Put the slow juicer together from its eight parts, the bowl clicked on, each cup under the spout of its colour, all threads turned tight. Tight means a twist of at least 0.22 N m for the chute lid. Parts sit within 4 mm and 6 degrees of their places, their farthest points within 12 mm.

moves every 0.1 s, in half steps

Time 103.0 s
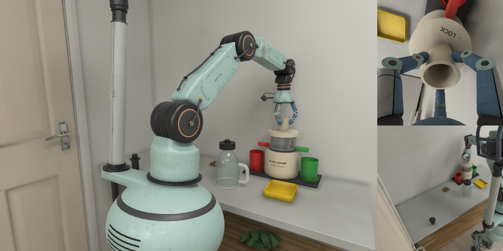C509 R614542526502600499574499567044t500471645i526515646m474516646e549464470

R500506497499530502500
R500506497500532500500
R500506497500532500500
R498506499499532502500
R498506499499532502500i481494494m514485494
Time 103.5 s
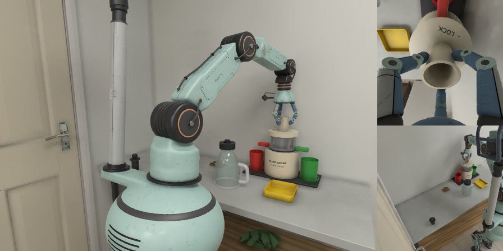C509 R614542526501600498589500545044t500471645i528513646m476517646e549465470

R498506499500534500500
R498506499500534500500i480496494m513483493
R498506499499534502500
R498506499499532502500i479498494m513482493
R498506499500532500500
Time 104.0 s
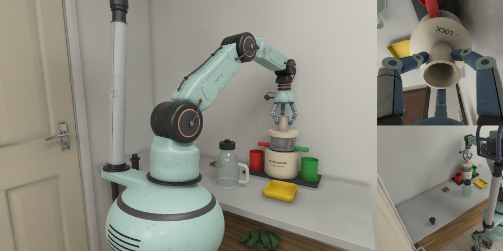C509 R614542526500600498598500518044t500471645i528512646m476517646e550465470

R498506499500532500500
R498506499499528502500i478501494m513482493
R500506500499522502500i477503494m512481493
R500506500499516502500
Rt500511497i477505494m511479493
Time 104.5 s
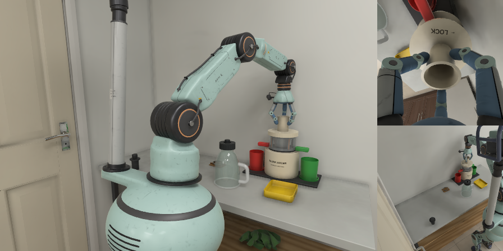C509 R614542526500600498600500499043t500472645i528510646m475519646e550465471

Rm511478492
R501506496500504500500
hold
hold
R501504496499502502500t500508497i484500495m512486494
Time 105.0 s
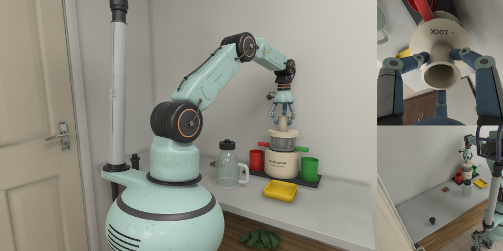C509 R614542526501600499600499499043t500472646i528510646m475519646e549465470

R501502496499498502500t500503499i495501499m503494499
Rt500499500i501501500m499500500
Rt500497500i502502500m497501500
Rt500495500i503503500m495502500
Rt500486500i509510500m488504500
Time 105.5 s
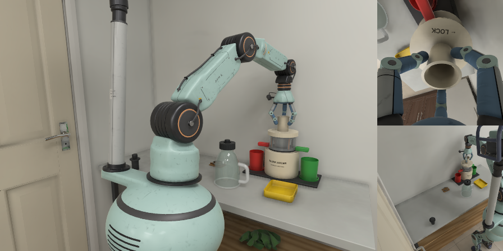C509 R614543526500600498600500500050t500468646i532510646m473520647e550465470

Rt500488500i510511500m490503500
Rt500492500i506510500m493501500
Ri501505500
R500494500m499499500
R502486501
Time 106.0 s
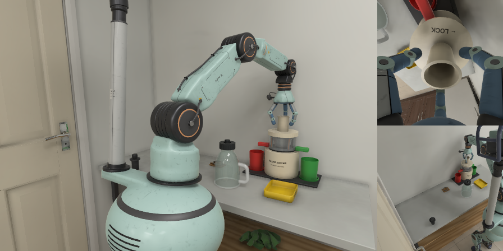C509 R614542526500600498600500500070t500457646i538522646m463522647e550465470

R502476501
R500468500m501499500
R494458501t500511500i490494500m510494500
R483448502500498500500
R455458505501494498500t500511500i490494500
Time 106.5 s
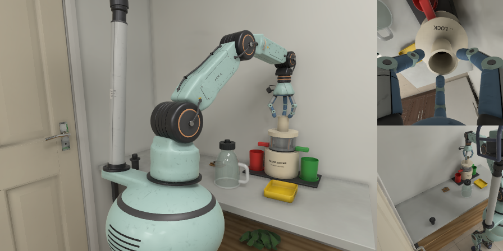C509 R613532526500600498600500500056t500465646i532518646m469518647e548463469

R421478508504490498500t500504500i496498500
R399494510504486498500t500499500i500500501m501499500
R395504512503486500500t500503499i495497499m506496498
R395510515504488501500t500499500i500500501m501500500
R396514514504488501500t500505499i494496498m506496498
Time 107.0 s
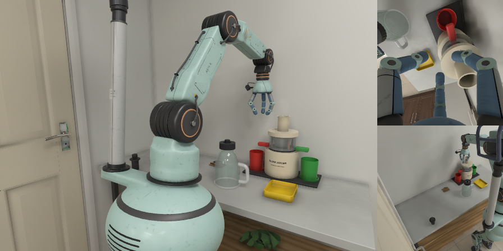C509 R587531529502600502599498512043t500469646i526515646m476514646e531448464

R395516512504486501500t500509498i489493496m511494496
R396518514504486501500t500502500i496498499m502499500
R396520514504486501500t500497502i503502502m495503502
R396524514504486501500t500494502i507504503
R396526514506488499500
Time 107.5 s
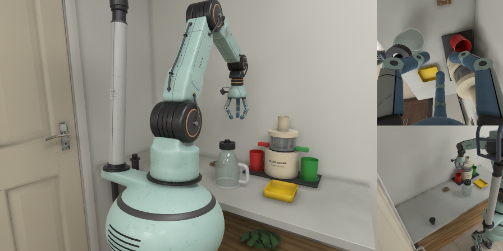C509 R558536533502600506597497525041t500470647i524514646m476514646e518440459

R398526515506488499500t500499500
R398526515506486502500i501501500
R398528515506486502500
R399530513504486501500
R399532513503486503500
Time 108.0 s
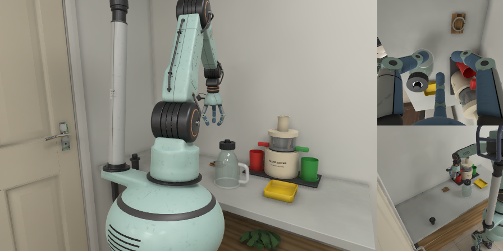C509 R530544537501599511593494537045t500469647i526515647m474515647e509438457

R398532515505486504500
R398532515506486502500
R396534514506488502500
R399534513506488502500
R401532515504486501500
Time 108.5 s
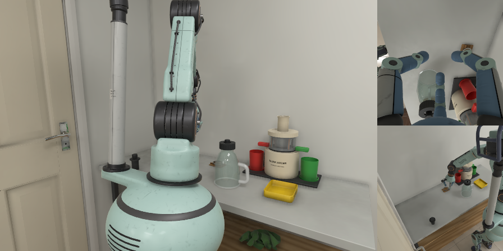C509 R501553541499599516588493548045t500469647i526515647m474515647e502439461

R399534513503486503500
R401534515505486504500
R398534515506486502500
R401534515506486502500
R401534515505486504500
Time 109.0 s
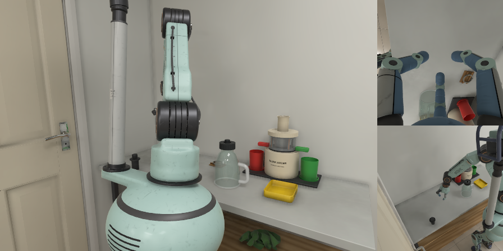C509 R473562545496598520581492559045t500469647i526515647m474515647e492443470

R399534513505486504500
R398534515506486502500
R399532513506488502500
R399530513505488504500
R402528513505486504500
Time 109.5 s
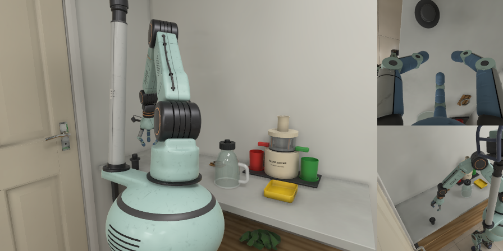C509 R445571549491597523573490568045t500469647i526515647m474515647e479451478

R406524514505486504500
R423518512503490503500
R444514509503492503500
R466508503
hold
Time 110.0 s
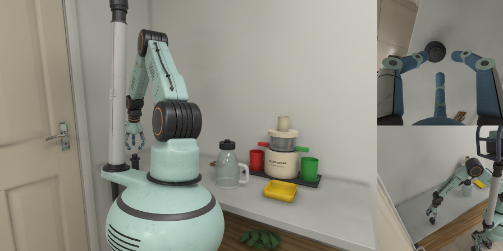C509 R427576552488596525567490574045t500469647i526515647m474515647e469457482

hold
R502502501
R503518503500498500500
R505534504t500505500i495497500m504497500
R505546504500498500500
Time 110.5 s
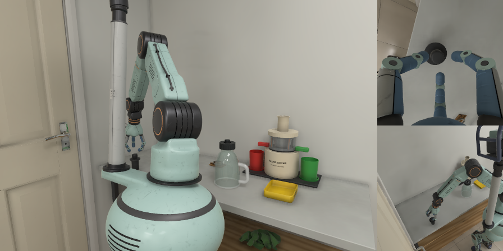C509 R427580552487596524566490574043t500470647i526515647m474515647e469459484

R503550503t500505500m504497500
R503544500t500505500i495497500m505498500
R503532500t500505500i495497500m505498500
R500518500t500505500i495497500m505498500
Rt500505500i495497500m505497500
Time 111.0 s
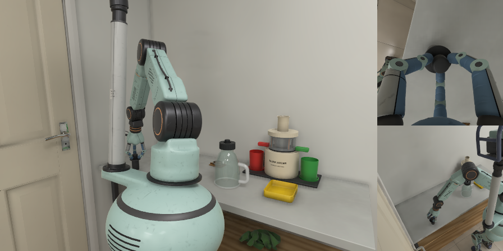C509 R428590553487596525566490575028t500478647i519511647m482511646e467465488

Rt500501500i497498499m500499500
Rt500507497i490494495m507494496
R500504500t500513494i482489490m514490492
Rt500517492i478487487m519488489
Rt500516492
hold
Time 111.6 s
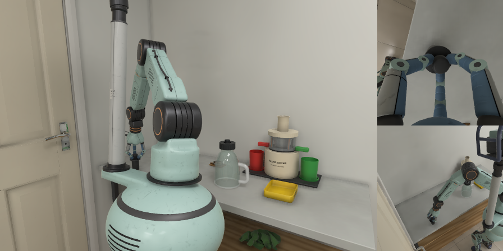C509 R427590553487596525566490575024t500480646i518511647m483510646e467465488

hold
R506484499t500515493
R514466499500502500500
R535452495500506500500t500510495i486491492m513492493
R557446490500510500500
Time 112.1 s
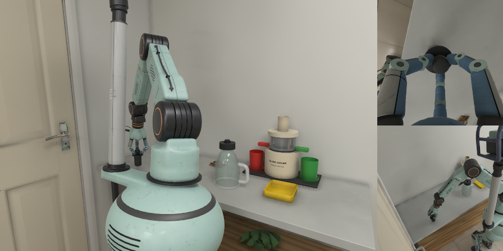C509 R433582552488596525568490573024t500479646i517510646m483510646e470460485

R577444488500512500500
R590444488500514500500m513493494
R593446488498514499500t500513494i485490491m515492492
R594448486498514499500t500515494i483489490m517491491
R594450486500514500500t500516493i481488489m519490489
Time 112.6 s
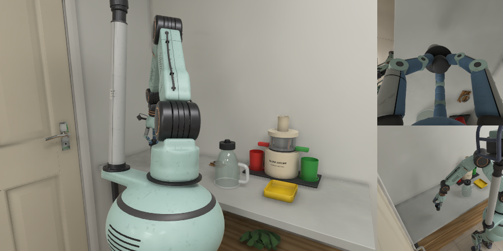C509 R458567548491596527577490563024t500479646i517510646m483510646e485447475

R594452486498514499500
R595450487498514499500
R595452487498512499500
R597454486498514499500
R597454489500514500500
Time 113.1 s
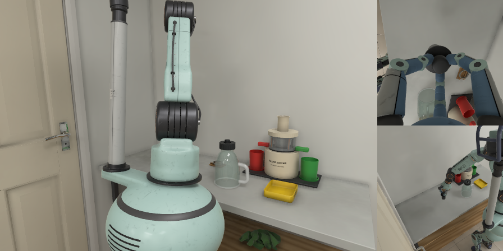C509 R484554545494596527584491553024t500479646i517510646m483510646e497439462

R595454487501514498500
R597454486500514497500
R597454486498514499500
R595456487498514499500
R595458487500514497500
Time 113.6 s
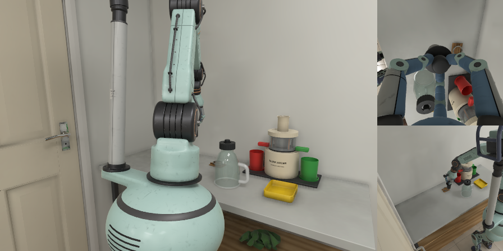C509 R511541541498596528591490541024t500479646i517510646m483510646e504435451

R598458487500514497500
R598460487498514499500
R599460485498514499500
R598460487500514500500
R599460485501514498500
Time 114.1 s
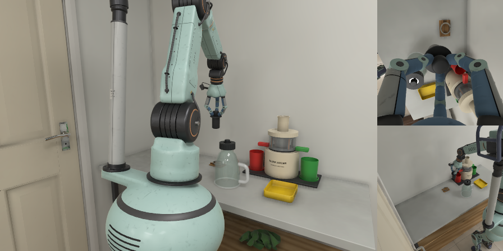C509 R539530537501596528595491529024t500479646i517510646m483510646e508433446

R599462485500512497500
R598462487498512499500
R601464487498514499500
R599466485498514499500
R599466485498514499500i482487489
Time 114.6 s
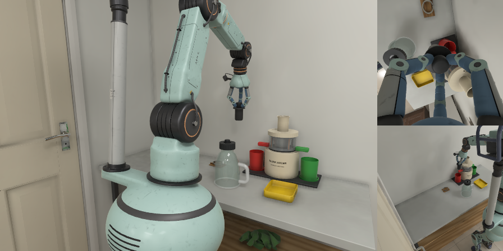C509 R566520533504596527598491517024t500479646i517510646m483510646e514435447

R602468485501514498500
R602470485501514498500
R601472487498514499500
R602478485498514499500
R605482485501514498500
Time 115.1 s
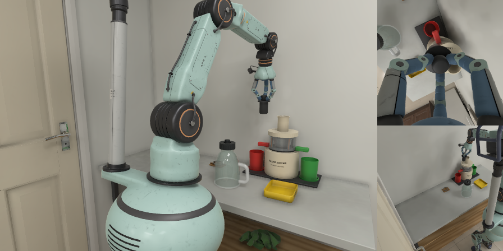C509 R595512529508596526599491504024t500479646i517510646m483510646e526440452

R599492485501514498500
R591500486500512497500
R570504490500510497500
R548506492
R524504496500504500500
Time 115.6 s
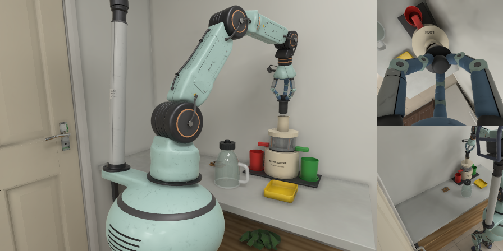C509 R614513525511596525599490495024t500479646i517510646m483510646e538448457

R507500498500502500500
Rt500514494i485490492m516492492
Rt500512495i488491494m513494494
R499500502
Rm513493494
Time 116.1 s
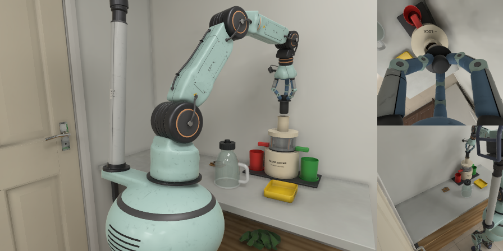C509 R615512526511596525599490495024t500479646i518510647m484510646e539448457

hold
R499500502
hold
hold
hold
R500512500497500500500
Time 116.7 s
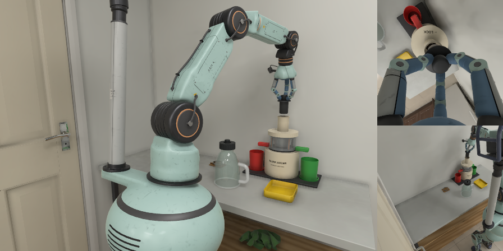C509 R615513526511596525599490495024t500479646i518510647m484510646e539448457

R500526500495500503500
R500536500
R502542501
R500542500
R500540500
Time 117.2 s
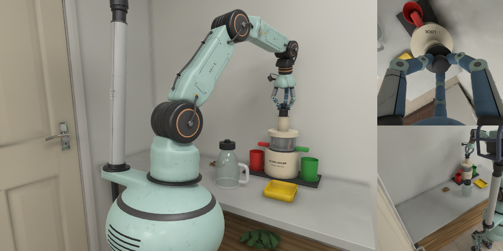C509 R614523526509597523600492495024t500479646i518510647m484510646e540450459

R500534500
R500528500
R500522500
R498520499t500509496i490494495m509494495
R500510500t500503499i496498499m503498499
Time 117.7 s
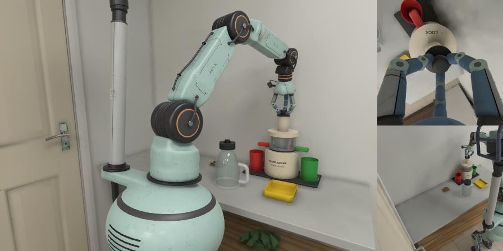C509 R614530526509597523600492495025t500479646i518510647m483510646e541451459

R500500500t500499500i501500500m499501500
Rt500497500i503501500m497502500
Rt500495500i504502500m496503500
Rt500491500i508505499m492505500
Rt500493500m493504500
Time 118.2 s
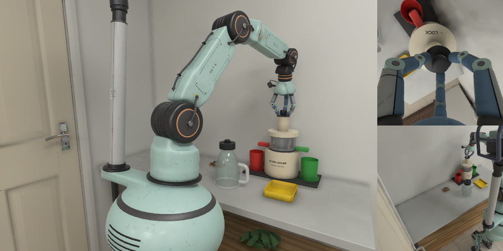C509 R614530526509597523600492495039t500471647i524513647m477514646e541451459

Rt500496500i504503500
hold
R501500498
hold
hold
hold
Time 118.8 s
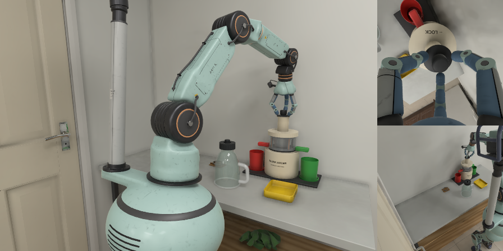C509 R615530526509597523600492495045t500469647i526515647m474516646e541451459

R500482500
R497466497
R484458485503500497500
R467460471508500494500
R448462453513500487500
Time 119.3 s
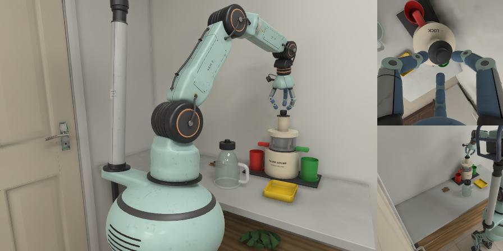C509 R611522523512596525599489495045t500469647i526515647m474516646e536445455

R436466443517500483500
R434468441518500481500
R439474448515500481500
R455482461511500483500
R470488473507500488500
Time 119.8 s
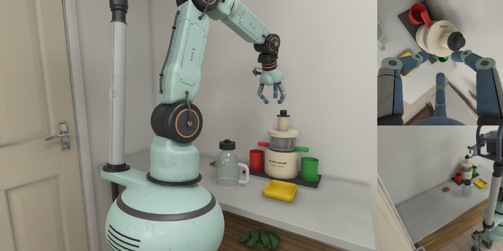C509 R596514509528588539596473492045t500469647i526515647m474516646e511432436

R486494486504500495500
hold
R502500501
hold
hold
